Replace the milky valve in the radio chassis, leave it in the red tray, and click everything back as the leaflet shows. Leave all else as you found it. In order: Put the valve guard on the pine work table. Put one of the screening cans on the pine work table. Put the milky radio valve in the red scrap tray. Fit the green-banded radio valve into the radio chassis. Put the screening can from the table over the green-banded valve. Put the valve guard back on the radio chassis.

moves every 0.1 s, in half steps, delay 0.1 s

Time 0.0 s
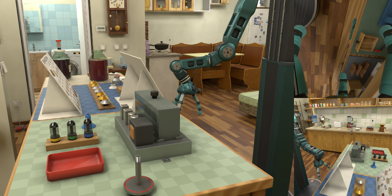C515 R549605579488599488401488499148t500416653i573542653m427542653e602529588

hold
R500494500
R500480500e500482500
R500466500e500464500
R500460500e500456500
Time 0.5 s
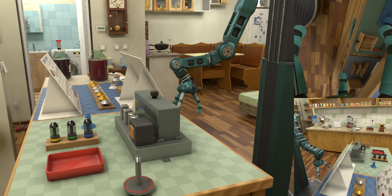C515 R549601579488599488401488499148t500416653i573542653m427542653e602525588

R500464500e500460500
R500478500e500474500
hold
hold
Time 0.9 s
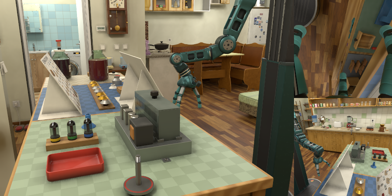C515 R549596579488598488401488499148t500416653i573542653m427542653e602520588

hold
hold
R502496499500502503500t500503500i498499500m502499500
R502494499498504507500t500508500i493496500m507496500
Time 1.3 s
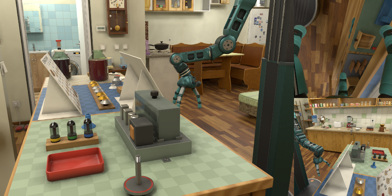C515 R549596579487598488401487499148t500416653i572542653m428542653e602520588

R501494502494506509500t500512500i490494500m510494500
R501492502494508512500t500510500i490494500m510495500
R501484502491514514500t500508500i491495500m509495500
R501476502486520518500t500505500i491495500m509495500
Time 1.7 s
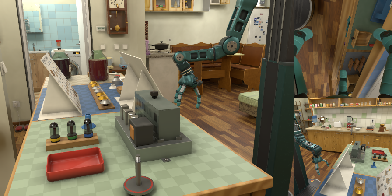C515 R549594579478596484403479507124t500429653i560535653m439535653e609522589

R502470503485524519500t500505500i491495500m509495500
R502468503482526519500t500506500i491495500m509495500
R500468503481528517500t500507500i491495500m509495500
R498468504479528516500t500508500i490494500m510494500
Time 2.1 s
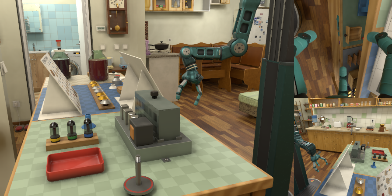C515 R548587579462590478410468529102t500437653i550529653m450529653e620524591

R498466504480528513500t500508500i490494500m510494500
R499466506479528511500t500508500i490494500m510494500
R498464507477528510500t500508500i490494500m510494500
R496464508476528508500t500508500i489494500m511494500
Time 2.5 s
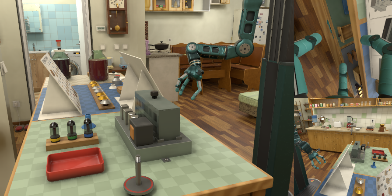C515 R548579580449582474421468552078t500447653i538522653m462522653e628525590

R495464506475528507500t500510500i495497500m505497500
R495464506475528507500t500512500i495497500m505497500
R494464509476528505500t500512500
R493466510477528503500t500504499i493496498m507496498
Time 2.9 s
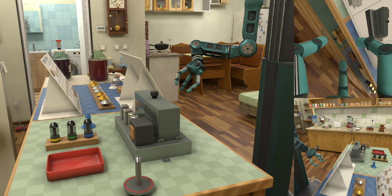C515 R546571582440574471436476573058t500460653i531518653m469518653e632525589

R493464510477528503500t500514496i479488492m521488492
R493464510476528501500t500502499i498499499m502499499
R491464512476528501500t500513497i490494496m510494496
R490464513477528500500t500497502i511506504m489506504
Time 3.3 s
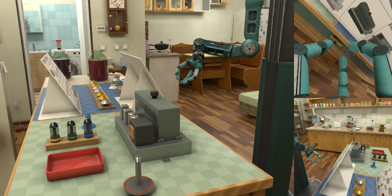C515 R544563584433569472453490588037t500468651i521512650m479512650e634525588

R491464512476528498500
R491466512478530497500
R490466513476530495500
R490464513476530495500
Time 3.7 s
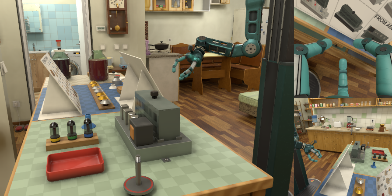C515 R542555587429566475473507596051t500466652i529517653m471517653e636525587

R490464513478530497500
R490466513479530496500
R490466513480528493500
R491466512480530493500
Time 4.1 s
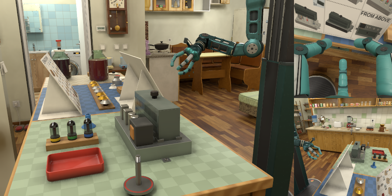C515 R540548590427566481496524597051t500466653i529517653m471517653e638525586

R490464513480530493500
R490464513481530495500
R490464513481530495500
R491466512480532493500
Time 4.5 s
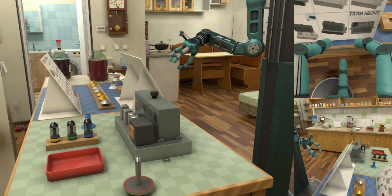C515 R538540593427567487519538591051t500466653i529517653m471517653e639525585

R491466512481532492500
R492464509482532493500
R492464509482532493500
R493464508484532492500
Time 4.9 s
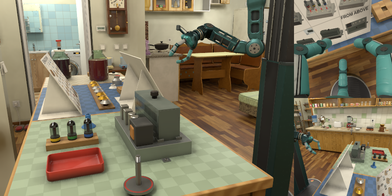C515 R536532595429571495542548577051t500466653i529517653m471517653e640525585

R495462506484532492500
R494462505484532492500
R495468504486530491500
R498472501488526491500
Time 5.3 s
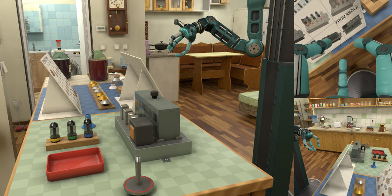C515 R535525597434575502561552560051t500466653i529517653m471517653e637525587

R500480500492518496500
R500486500494510499500
R500494500
R500498500500502500500
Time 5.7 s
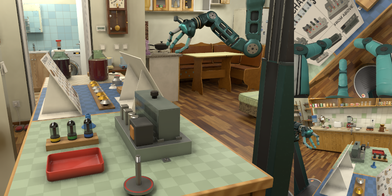C515 R535522597436576505567554551051t500466653i529517653m471517653e636525588

hold
hold
hold
B501500503
B502500510
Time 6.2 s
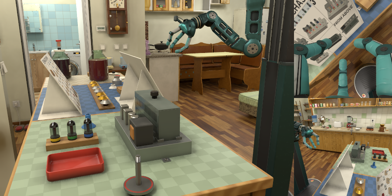C515 R535522597436576505567553551051t500466653i529517653m471517653e636525588

B503500518
B504500525
R499502498 B506500531
B508500537
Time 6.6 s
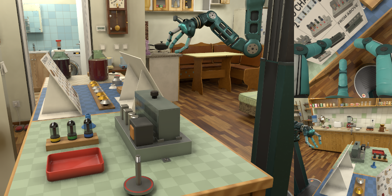C515 R533522590435576502564553555051t500466653i529517653m471517653e635525587

R499500498 B509500544
B510500550
B511501555
R500500497 B512501561
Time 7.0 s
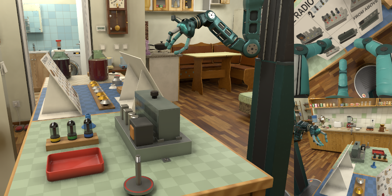C515 R531522573436576493556553563051t500466653i529517653m471517653e631525584

B512501565
B513501570
B515501573
B516501577
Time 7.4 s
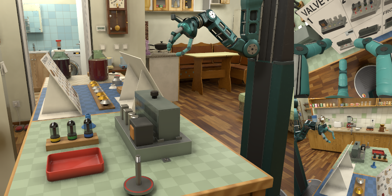C515 R531522548439576480543553573051t500466653i529517653m471517653e627525579

B516501579
B516501582
B516501584
R502500499500498500500 B516502584
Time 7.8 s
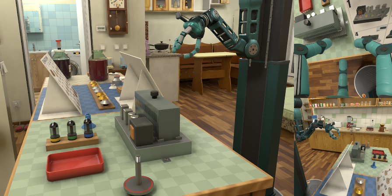C515 R538522519445576466524553581051t500466653i529517653m471517653e624525572

B517502585
B517502584
R500500500 B516502584
B516502582
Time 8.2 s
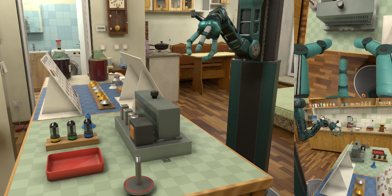C515 R553522491456576453502553585051t500466653i529517653m471517653e623525564

B516502580
B516502577
B515501574
B514501571
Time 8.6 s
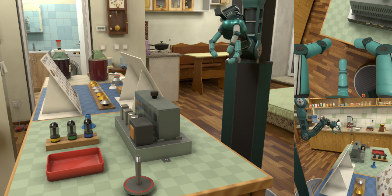C515 R573522470469576444481553583051t500466653i529517653m471517653e623525557

B513501568
B512501564
B511501558
B510501553
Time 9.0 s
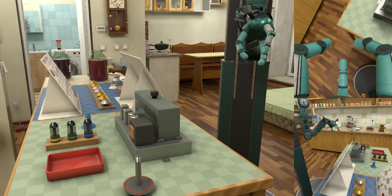C515 R593522455480576439465553577051t500466653i529517653m471517653e625525551

B509501547
R498500501 B508501542
B507501535
B505501528
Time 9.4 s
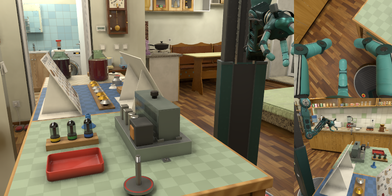C515 R608522448489576436455553572051t500466653i529517653m471517653e627525548

R498500501500502500500 B504501521
R498498501 B503501515
R498498501 B501501508
B501501499
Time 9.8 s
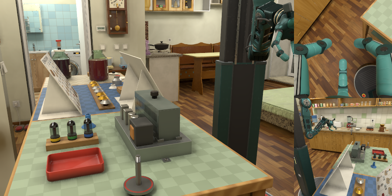C515 R615522446492576436452553570051t500466653i529517653m471517653e627525547

B503501490
B506501479
B509501468
B513500457
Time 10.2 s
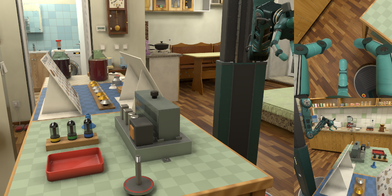C515 R611522445490576436454553571051t500466653i529517653m471517653e627525544

R498502497 B516500447
B518500439
B520499431
B523499423
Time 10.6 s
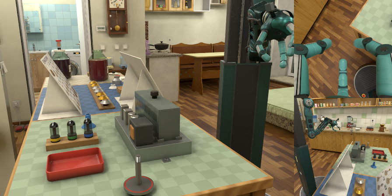C515 R593522441481576438465553577051t500466653i529517653m471517653e624525537

R497500500 B524499418
B525498413
B526498411
R498500501 B527498411
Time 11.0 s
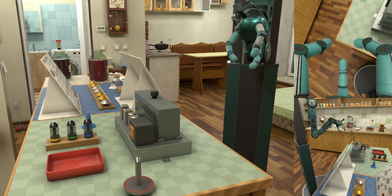C515 R566522441467576444483553583051t500466653i529517653m471517653e617525527

B526498411
B525498412
B524498417
B523498423
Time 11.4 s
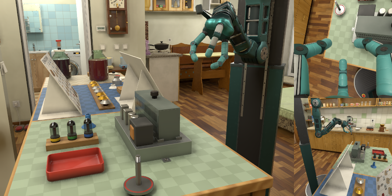C515 R538522448455576454504553585051t500466653i529517653m471517653e609525519

B522498429
B520498436
B517498445
B513499456
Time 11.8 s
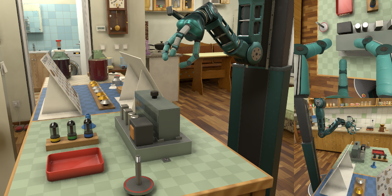C515 R517522458447576463520553582051t500466653i529517653m471517653e601525515

R503498500 B510499467
B507499477
B504499488
R503500498
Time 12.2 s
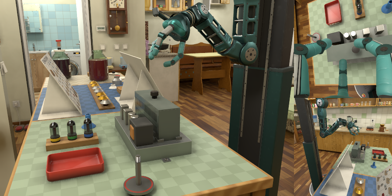C515 R509522465444576469528553580051t500466653i529517653m471517653e598525513

hold
hold
hold
hold
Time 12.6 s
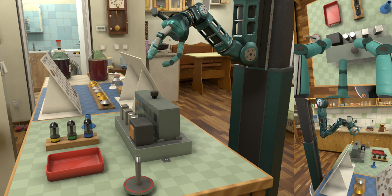C515 R509522464444576469528553580051t500466653i529517653m471517653e598525513

hold
R498508501504500495500 B500500500
R497514502507500487500
R494518502511500479500
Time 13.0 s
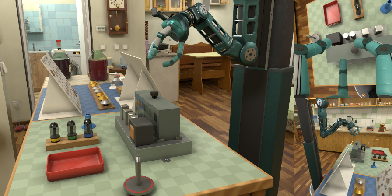C515 R509523464446578470529551581051t500466653i529517653m471517653e595525513

R491520502513500475500
R491520502515502473500
R492520503515502471500
R494518502515500471500
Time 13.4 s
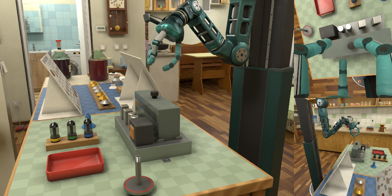C515 R508528465461590479538537585051t500466653i529517653m471517653e583524508

R494518502515500471500
R494518502517500472500
R492520503517502472500
R492520503515502473500
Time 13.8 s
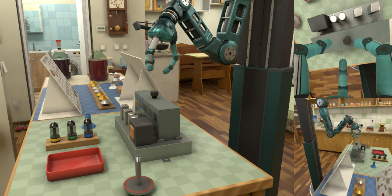C515 R507532466481598490544517588051t500466653i529517653m471517653e571522504

R494520502513500475500
R497518502510500480500
R497514502507500487500
hold
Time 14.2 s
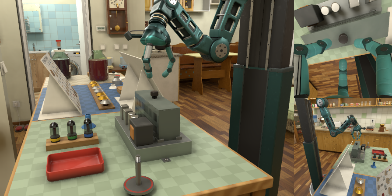C515 R506536467498600499546502589051t500466653i529517653m471517653e564519501

R500502500502500499500
hold
hold
R499520498t500503500i497498500m503498500
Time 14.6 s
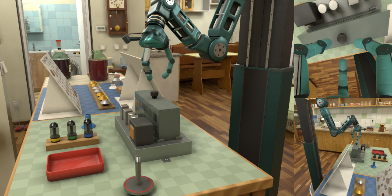C515 R506537467500600500546500589051t500466653i529517653m471517653e564519501

R500540497t500505500i495497500m505497500
R500556497t500505500
R500562497t500505499i494496498m506496498
R502554499t500514495i483490492m517490492
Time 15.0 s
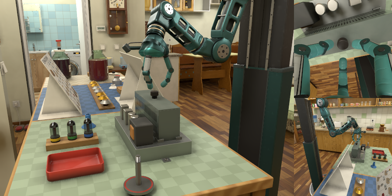C515 R506548467500600500546500589040t500471652i524514652m476514652e569521503

R500540500t500501500i501500500m499500500
R500520500t500497501
Rt500493503i509505504m491505504
R500500500t500497501i504502502m496502502
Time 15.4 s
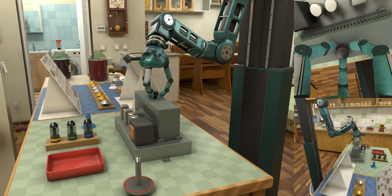C515 R506553467500600500546500589038t500472652i524514652m476514652e571522504

hold
Rt500503500i497498500m503498500
Rt500505500i495497500m505497500
Rt500505500i495497500m505497500
Rt500505500i495497500m505497500
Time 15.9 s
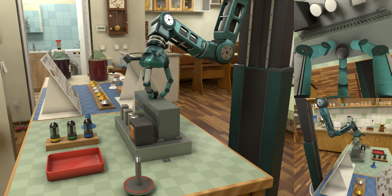C515 R506553467500600500546500589032t500476653i521512653m479512653e571522504

Rt500505500i495497500m505497500
Rt500505500i495497500m505497500
Rt500500499i495497500m505497500
Rt500506497i492495496m508495496
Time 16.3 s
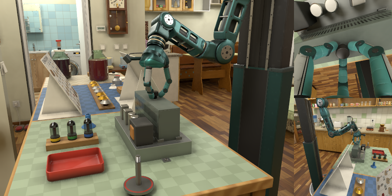C515 R506553467500600500546500589025t500478653i517510654m483510654e571522504

Rt500518491i478487486m522488486
Rt500528485i468481475m532481475
R500498500t500530483i466480472m534480472
R500486500
R500470500
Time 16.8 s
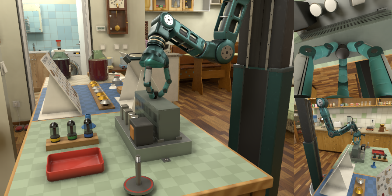C515 R506553467500600500546500589021t500480652i516509652m484509652e571522504

R500450500
R500436500
R500426500
R500424500
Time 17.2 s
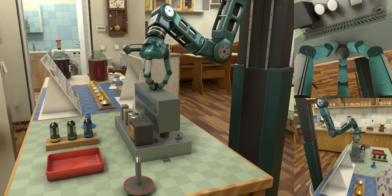C515 R506542467499600500546500589021t500480652i516509652m484509652e566520501

R500430500
R503440500
R519452498498500501500
R536464495496500505500
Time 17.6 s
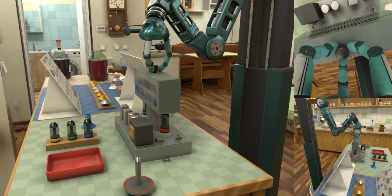C515 R507528467499600500546500589021t500480652i516509652m484509652e559517499

R558480493493500508500
R572494492493500508500
R578508490493500508500
R574522491493500508500
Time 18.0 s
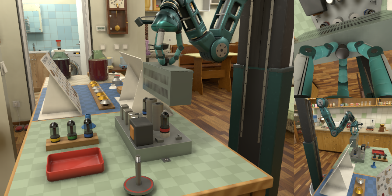C515 R519525465493600495546507589021t500480652i516509652m484509652e571521501

R568536493
R561546494
R554554494499500498500i467480473m533480473
R544562494499500496500
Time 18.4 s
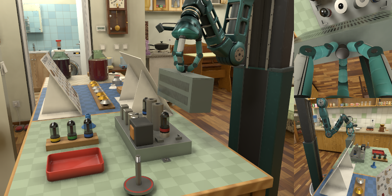C515 R534534463491599493546510588021t500480652i516509652m484509652e589525509

R535568496502500493500i467480473m533480473
R525570496507500492500i467480473m533480473
R518574497508498491500i467479473m533480473
R510574497507500492500i467479473m533480473
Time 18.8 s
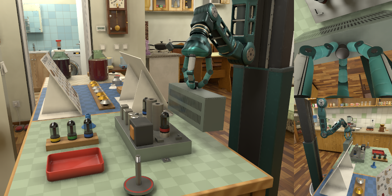C515 R541549462496600496546505589021t500480652i516509652m484509652e597525515

R507566500505500494500i467479473m532480473
R503554500i467479473m532479473
R500538500i467479473m532479473
R500524500i467479473m532479474
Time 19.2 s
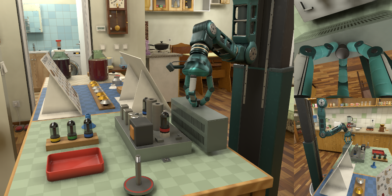C515 R542563462500600500546500589021t500480652i516509652m484509652e600525517

R500510500500500500500i467479473m532479474
Ri467479473m532479474
R500502500i468479473m532479473
Ri468479473m532479473
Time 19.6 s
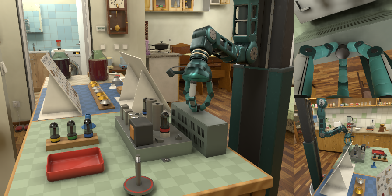C515 R542565462500600500546500589021t500480652i516509652m484509652e600525517

Rt500522489i474483482m526483482
Rt500508497i490494495m510494495
Rt500499500i501500500m499500500
R500504500t500499500
Rt500498500i501501500m499501500
Rt500498500i501501500m499501500
Rt500495500i506503500m494503500
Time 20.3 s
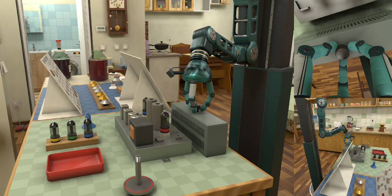C515 R542565462500600500546500589027t500477652i518510653m482510653e600525517

Rt500489500i512507500m488507500
Ri513507500m488507500
Rt500494500m492504500
Ri506504500
